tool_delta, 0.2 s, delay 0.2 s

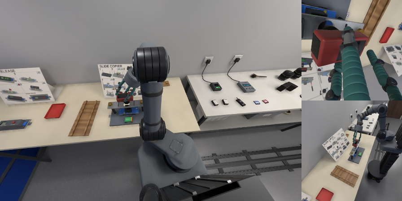R -187 521 428, -56 83 -7, -30 -28 -91, 63. Base. Head -13 54. Camera 759, 0 80 59, 100 0 0

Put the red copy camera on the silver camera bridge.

R501500511501499502490 B500500500
